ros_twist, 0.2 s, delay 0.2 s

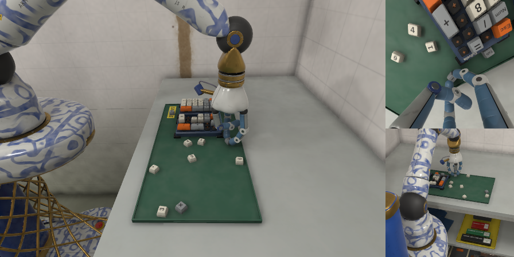R 621 -9 29, -1 -1 -100, 91 42 -1, 24, tips 0 29 103, 14 8 148, -14 7 147. Base. Camera 554 -497 372, -4 84 -54, 100 3 -3

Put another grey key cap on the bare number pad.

twist: {linear: {x: 0.000, y: 0.001, z: -0.003}, angular: {x: 0.00, y: 0.00, z: 0.00}}
gripper: {position: 0.022}
thumb: {thumb_x: 0.000, thumb_y: 0.000, thumb_z: 0.000}
index: {index_x: 0.000, index_y: 0.000, index_z: 0.000}
middle: {middle_x: 0.000, middle_y: 0.000, middle_z: 0.000}
cmd_vel: {linear: {x: 0.000, y: 0.000}, angular: {z: 0.00}}
